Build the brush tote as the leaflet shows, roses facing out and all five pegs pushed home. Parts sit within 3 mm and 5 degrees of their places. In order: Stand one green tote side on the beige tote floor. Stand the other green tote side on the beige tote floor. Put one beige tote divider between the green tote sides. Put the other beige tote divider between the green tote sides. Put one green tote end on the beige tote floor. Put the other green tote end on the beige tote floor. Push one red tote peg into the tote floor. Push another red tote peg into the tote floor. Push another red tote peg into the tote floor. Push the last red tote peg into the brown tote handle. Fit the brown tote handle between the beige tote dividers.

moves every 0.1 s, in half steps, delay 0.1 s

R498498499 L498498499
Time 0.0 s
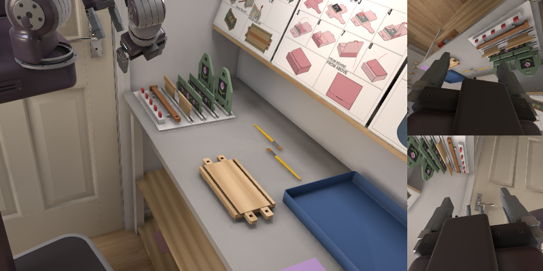C532 R464600499484573566421531447094e453492461 L432612577538590479542504591094e386500564

R498504499 L498504499
R498518500e500518500 L498518499e500518500
R498534500e500536500 L500534500e500536500
R498546500e502546500 L500548500e500548502
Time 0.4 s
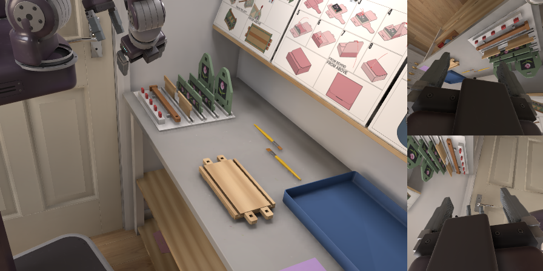C532 R464603499484573566421531447094e454494461 L432615577538590479542504591094e386501564

R498550499e508550500 L498550500e503550503
R498550499e506550499 L498548500e503548503
R500546498e502546500 L498546500e500546500
R500540500e496542501 L498540499e498544499
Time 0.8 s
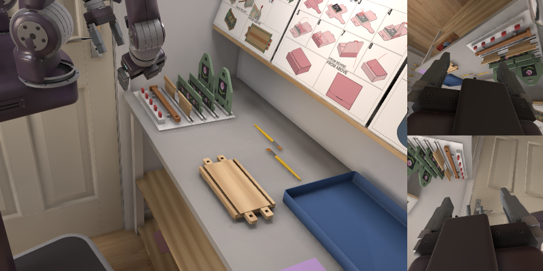C532 R464614499484573566421531447094e455504461 L432625578538590479542504591094e387511565

R498528500e486534501 L498528499e494534493
R496512499e488518501 L498512499e494520493
R498502499e494506500 Le500506498
Re502500500
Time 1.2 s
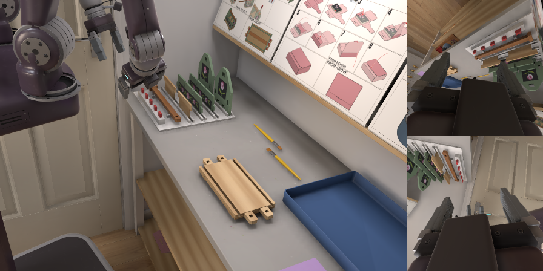C532 R464619499484573566421531447094e453511461 L432630577538590479542504591094e386518564

hold
hold
B500499499
B503493493
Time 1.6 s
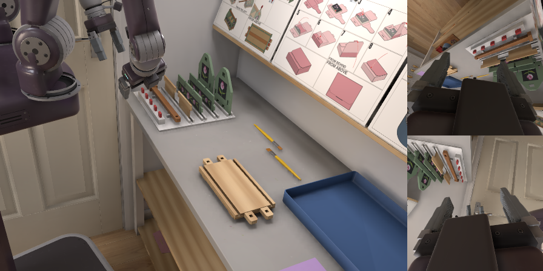C532 R465619499484573566421531447094e453511461 L432630577538590479542504591094e386518564

B507481481
B511468468
B514456456
R508502492 B517447447
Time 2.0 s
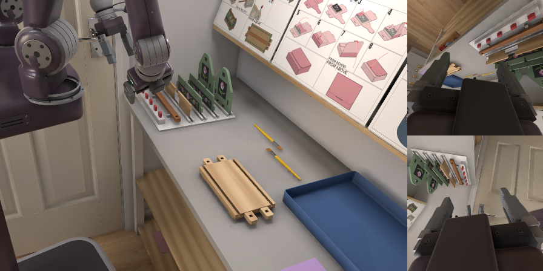C532 R475619485490573567417531454094e461511447 L449630566536590476549504587094e403518556

B519442442
B519441441
B518443444
B516449449
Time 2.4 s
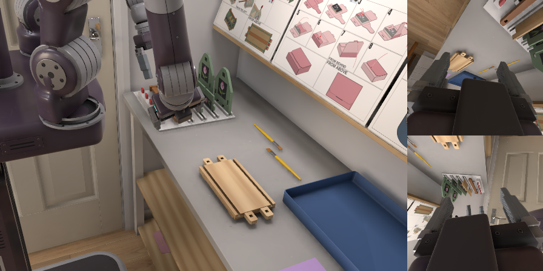C532 R493619457499573568411530467094e471511426 L479630541532590471562504579094e427518541

B513458458
B509471470
B505484484
hold
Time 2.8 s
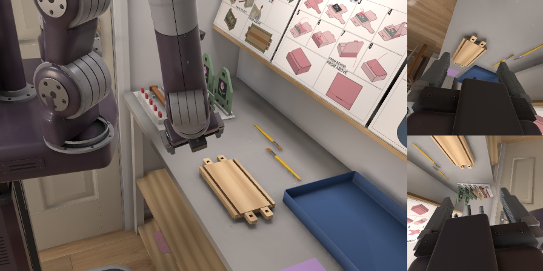C532 R502619434507573568408530477094e477511404 L498630519528590468570504571094e448518524

hold
hold
hold
hold
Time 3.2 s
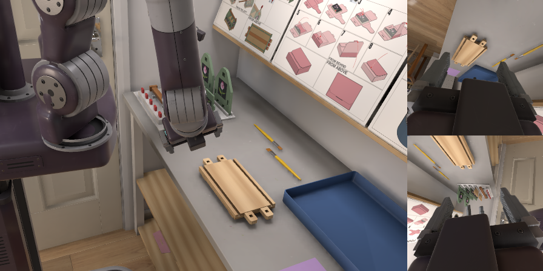C532 R501619436507573568408531477094e478511403 L497630520528590467570504571094e450518523

hold
hold
hold
hold
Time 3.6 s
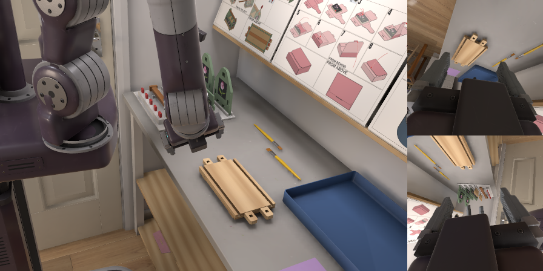C532 R502619435507573568408531477094e478511403 L498630519528590467570504571094e450518523

R497502497498498500500
R493506489496496501500
R489514482490492502500
R486522470484486502500
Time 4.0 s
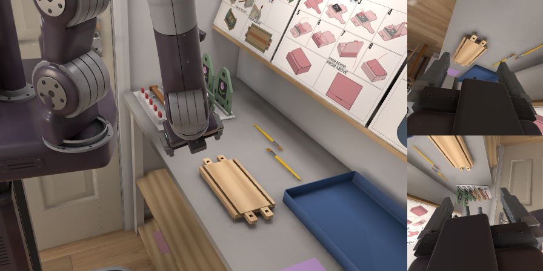C532 R501621433504575566408529473094e478511402 L498630520528590467570504571094e450518523

R485528458478480503500
R484534446474478502500e509506496
R487538431468474502500e509508494
R494540417463470499500e509512494 Le501500498
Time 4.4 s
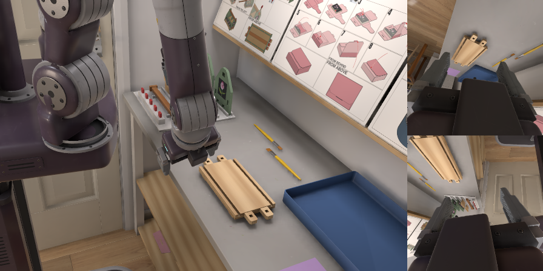C532 R498628422494586551414521454094e481513401 L498630520528590467570504571094e450518522

R506542402458466496500e513512493 Le504498499
R520540390454464491500e515514492 Le504498501
R536534382451462485500
R554528377451458479500
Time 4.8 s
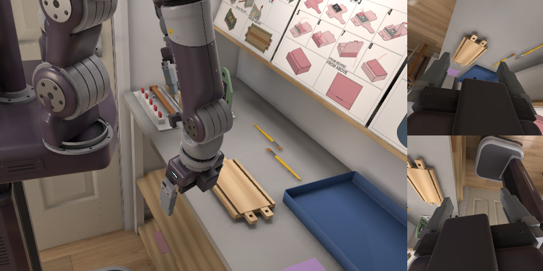C532 R501635403489596526427510432094e483515399 L498630520528590467570504571094e450518523

R575520378452456473500
R593510386453454469500
R609500400458450465500
R618490421464446462500
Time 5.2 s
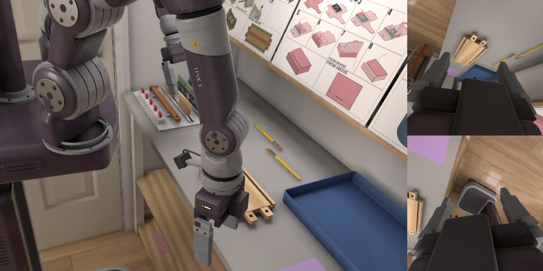C532 R517640379506600493454497411094e487519396 L498630520528590467570504571094e450518523

R622482443471444460500
R620476468480442460500
R613476488486440462500
R598478511492438467500
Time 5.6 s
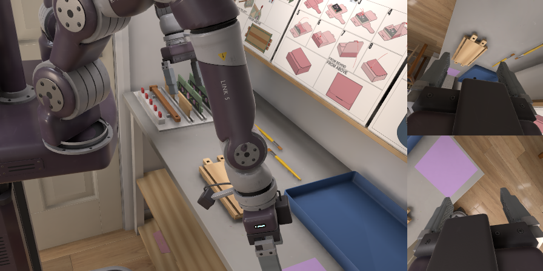C532 R545637369541590487496488401094e493523391 L498630520528590467570504571094e450518523

R577482528498438474500
R556488542503438479500
R533494549505440486500
R513500550507444494500
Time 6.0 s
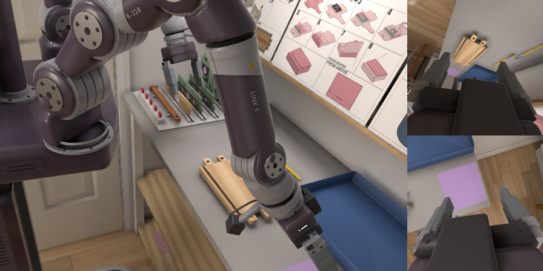C532 R558635375554584506533486406094e497525388 L498630520528590467570504571094e450518523

R495506547508446500500
R481510540507452504500
R471512532506458509500
R465512525505462511500
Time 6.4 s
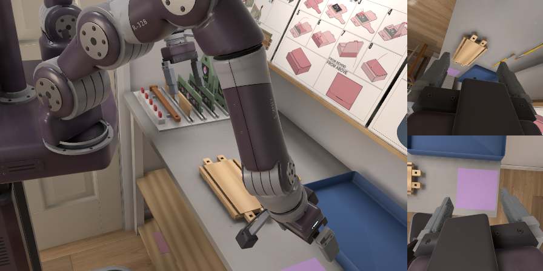C532 R556637384546584529564491424094e499528385 L498630519528590467570504571094e450518523

R465512517503468512500
R468512512503474512500
R473508507502482510500
R478504503502488508500
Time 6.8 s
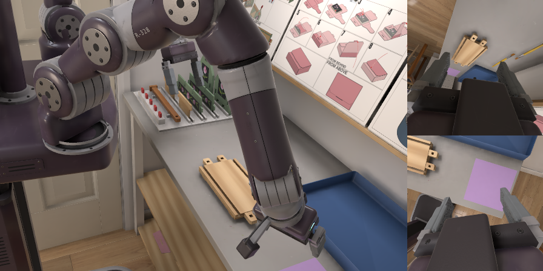C532 R549640388531586541580499441094e501531382 L498630519528590467570504571094e450518523

R486502501499492504500
R492500502
R497498503
hold
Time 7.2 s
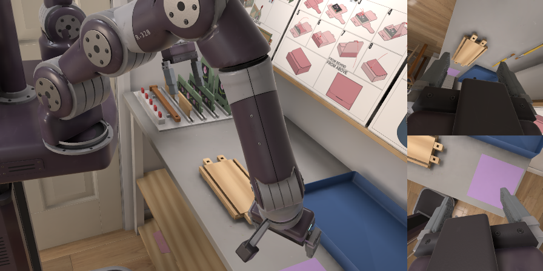C532 R548641388527587541583501444094e501531382 L498630519528590467570504571094e450518523

hold
hold
hold
R496496501
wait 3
L501500504
L512502516505500495500
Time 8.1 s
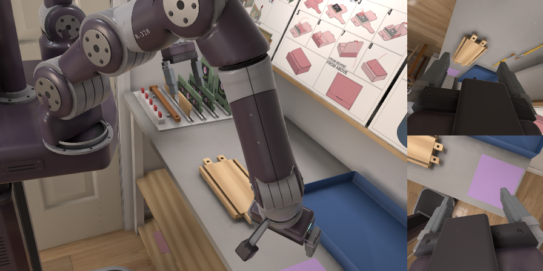C532 R547640388527587541582501443094e501531382 L498630519528590467570504571094e450518523

L533504539516502488500
L554508567526502481500e516514513
L569510596538502478500e524518521
L577510627548502478500e531522523
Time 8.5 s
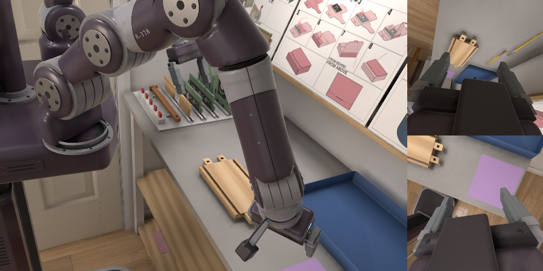C532 R547640388527587541582501443094e501531382 L507632529536591479571488570094e454521525

L571510653560500483500e532528527
L557510671566500494500e536536530
L532512678570498507500e534540531
L506512674567496520500e531546533
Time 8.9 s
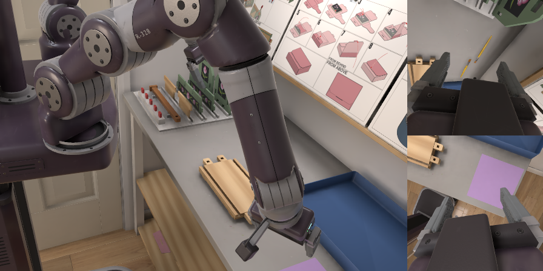C532 R548641388527587541582501443094e501531382 L519635557543589511570459559094e460526531

Re500502500 L480514660558494533500e528552530
L452522636545494547500e527552532
Re504500499 L436526607532494554500e526554529
L430528575518496555500e523552527
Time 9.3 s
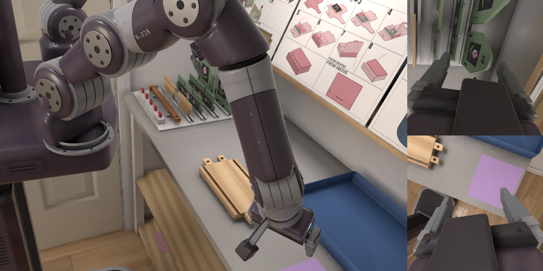C532 R547640388527587541582501443094e500531382 L514640592518586548581459542094e467538540

L431530546505496552500e518548524
Re500502502 L438528526495498547500e516544521
L451524510491498537500e513534517
L463518501490500525500e509524512
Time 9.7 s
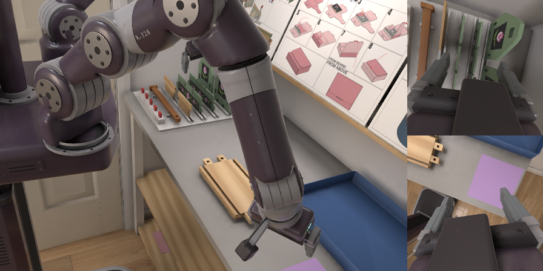C532 R547640388527587541582501443094e500531382 L502647600487586549590490542094e470547544

L477510500493500514500e506516507
Le502508501
hold
hold
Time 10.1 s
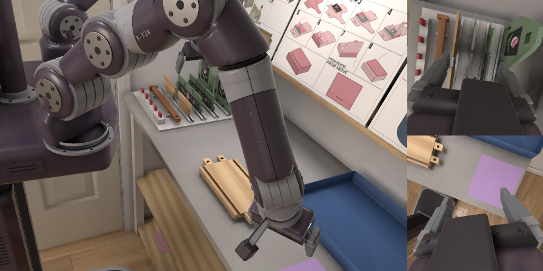C532 R547640388527587541582501443094e500531382 L498649600479587545591500542094e471549545

hold
hold
hold
L496498499
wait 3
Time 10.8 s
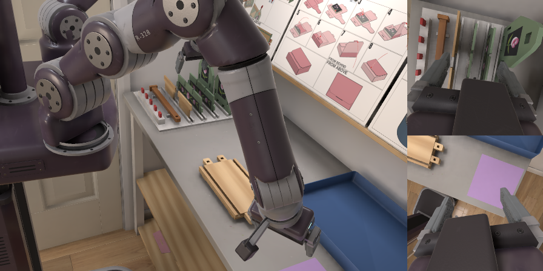C532 R547640388527587541582501443094e500531382 L498648600479587545591500542094e471548545

R498498500500500500480 L498512500500500500479
R498500500502500500460 L498526500500500500460
L496534501500500500467
R497500503500500500475 L496532499500500500478
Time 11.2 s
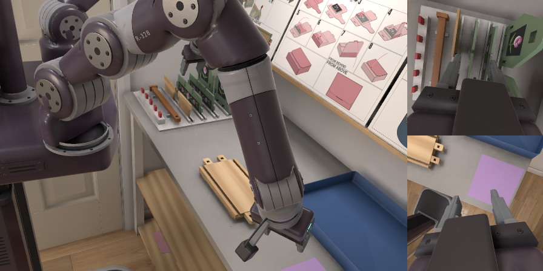C532 R547641388527586542582501443054e500531382 L498652600479587545591500542050e471550546

R497500503 L496530499
L496526499
L498514500
hold
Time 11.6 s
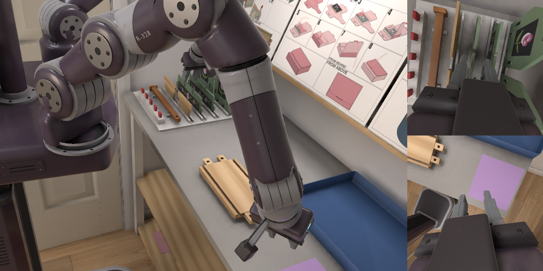C532 R547641388527587542582501443034e500531382 L497659600479587545590500543032e473556547

hold
hold
L498518499500500500497
L498538499500500500494
L495552497
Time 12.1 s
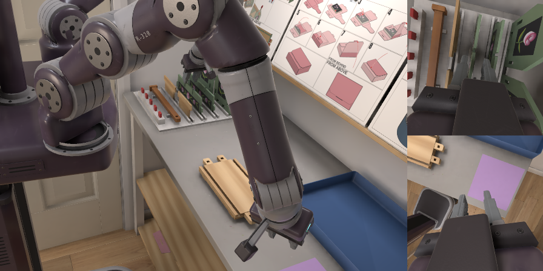C532 R547641388527587542582501443034e500531382 L497661600479587545590500543026e473557547

L497556497
L497550495
L497536497
L498516499
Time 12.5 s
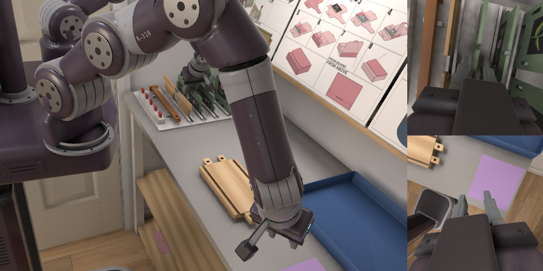C532 R547641388527587542582501443034e500531382 L497672599478586545590500543026e475566548

L498504499500500500497
L498500499498500500497
hold
hold
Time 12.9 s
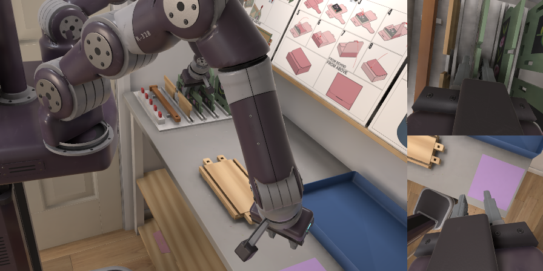C532 R547641388527587542582501443034e500531382 L497674599478587545590501543023e475568548

L498498500500500500477
hold
hold
hold
L498494500
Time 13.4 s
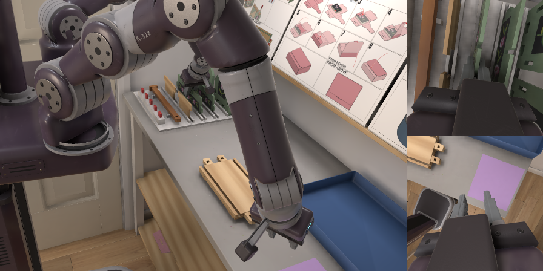C532 R547641388527587542582501443034e500531382 L497674599478587545590501543010e475568548

L498480500
L498462500
L498440500
L498426500500500500500
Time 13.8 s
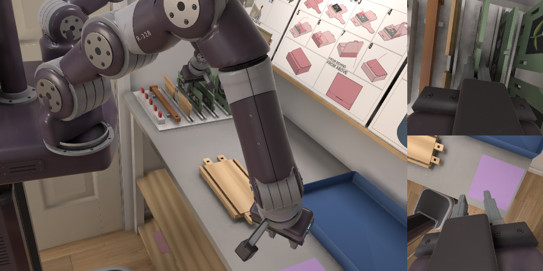C532 R547641388527587542582501443034e500531382 L497668599478587545591501542010e475564548

L498422500
L496426501
L496444501
L498464500
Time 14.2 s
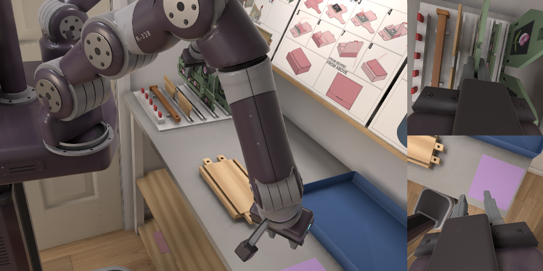C532 R547641388527587542582501443034e500531382 L497652599479587545591500542010e471550545

L500482500
hold
hold
hold
L500498492500508500500
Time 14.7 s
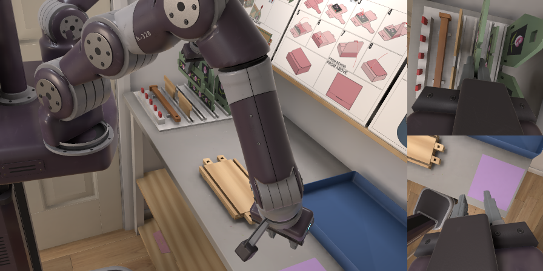C532 R547641388527587542582501443034e500531382 L497650599478587545591501542010e471549545

L505498478500516500500
L513498460500528500500
L518498442502542500500
L526498423506556500500
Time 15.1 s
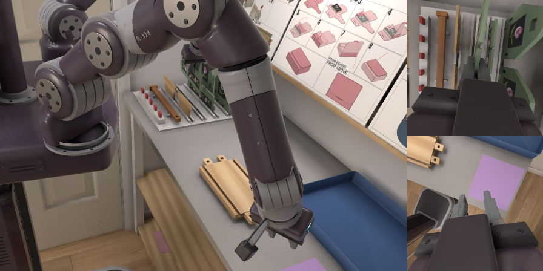C532 R547641388527587542582501443034e500531382 L498650595483587547595501532010e471546542

L533498409513566501500
L536498398515574500500
L537498394514576499500
R498498500 L537498392511576495500
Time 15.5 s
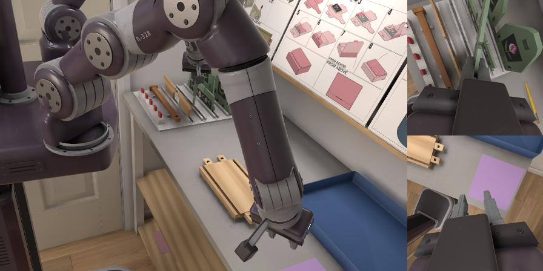C532 R547641388527587542582501443034e500531382 L506649577507582557599501486010e468542529

L537498392511576493500
Re500500498 L537498392509578494500e442514451
L539498391508578492500e449512461
L539498391504578493500e471506476
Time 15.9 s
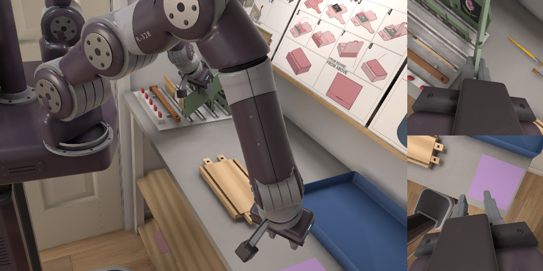C532 R547641388527587542583501444034e501532382 L515649551545575548572502430010e457544515

L540500389502578493500e493502487
L545500390500578494500e502504493
Re502500500 L546504389499578496500e507512496
L547504391498578500500
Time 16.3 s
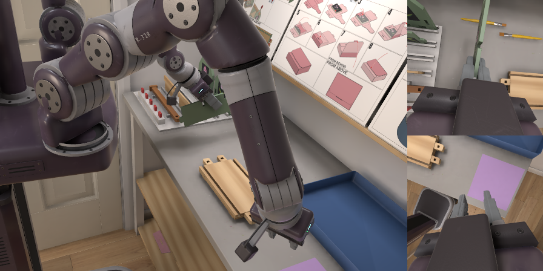C532 R547641388527587542583501444034e501532382 L523649530565572522530502405010e456544512

L547502391499578502500
L546506394499578504500
L546506398500578506500
L547506400502578508500
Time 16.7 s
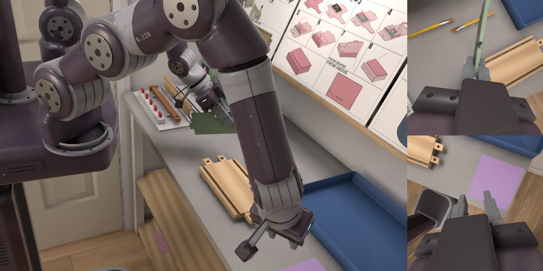C532 R547641388527587542582501443034e501532382 L533651507565574484475502403010e463546512

L547508400505578511500
L546510402509576510500
L542516411511572510500
L531534434515554511500
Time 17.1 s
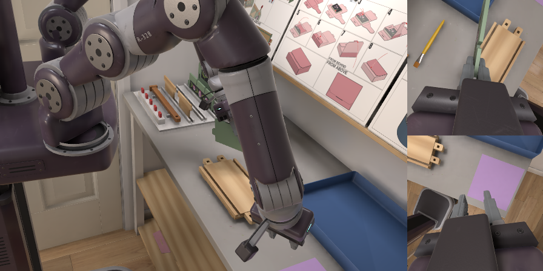C532 R548641388527587542582501443034e501531382 L543654482538581455422501437010e484550507

L521550460516536508500
L512550481509518504500
L505540495
L500522502500500498500
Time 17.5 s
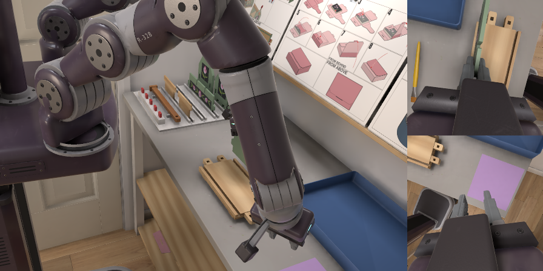C532 R548641388527587542582501443034e500531382 L547664474521587455410500457010e491560503

hold
hold
hold
L496502499
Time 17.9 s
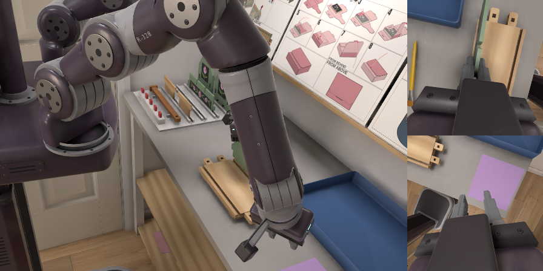C532 R547641388527587542582501443034e500531382 L547666475522586455410500457010e491561503

L491508498499502502500
L493510498
L496506501
L498504500
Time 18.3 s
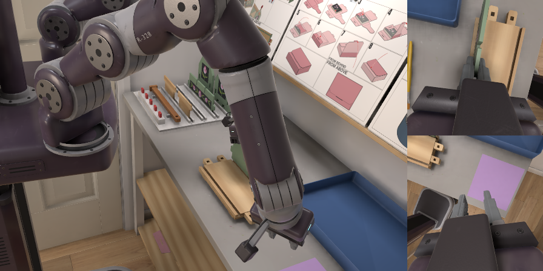C532 R547641388527587542582501443034e501531382 L546668474520586454409499457010e491563503

L496506501
L496508501
L499508502
L499506502
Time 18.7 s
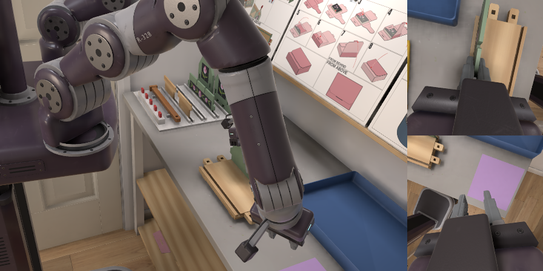C532 R547641388527587542582501443034e501531382 L546670474521586454409499457010e492565503

L498504500
hold
hold
hold
L496500501500500500516
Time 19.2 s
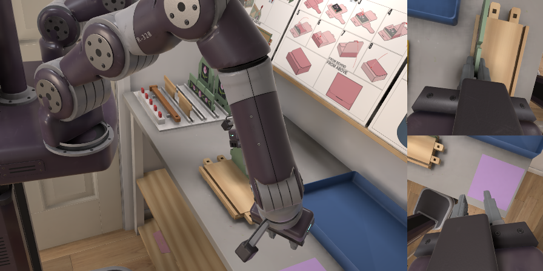C532 R547641388527587542582501443034e501531382 L546671474521586454410499457010e492565503

hold
hold
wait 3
L499480502
L499462502
